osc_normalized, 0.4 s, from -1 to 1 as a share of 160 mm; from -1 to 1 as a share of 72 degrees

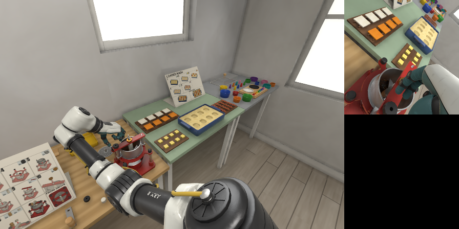R 545 -381 242, 0 0 -100, -18 -98 0, 39, tips 15 20 124, 24 74 125, 6 74 125, -10 40 66, -21 39 60. Base. Camera 39 -80 746, 43 -71 -56, -86 -52 0

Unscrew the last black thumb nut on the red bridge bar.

[-0.004, -0.004, -0.079, 0.000, 0.001, -0.010, 0.18, 0.000, 0.000, 0.000, 0.000, 0.000, 0.000, 0.000, 0.000, 0.000, 0.000, 0.000, 0.000, 0.000, 0.000, 0.000, 0.000, 0.000, 0.000]
